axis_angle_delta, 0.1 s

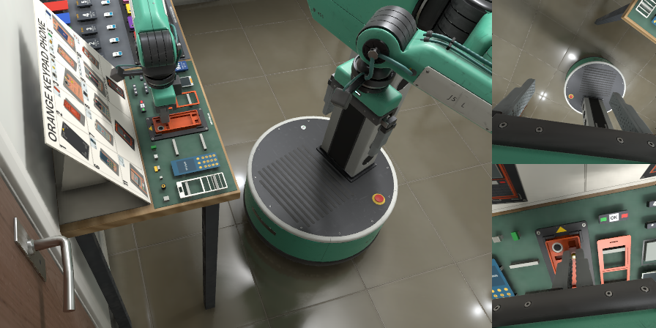R 573 -125 29, 0 0 -100, -34 -94 0, 7. L 398 269 252, 0 0 -100, 0 -100 0, 110. Base. Camera 928 568 893, -40 -43 -81, -79 61 7

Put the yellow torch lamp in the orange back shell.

right position: 0.0 0.0 0.0; gripper: 2.2
left position: 0.0 0.0 0.0
base: 0.0 0.0 0.0
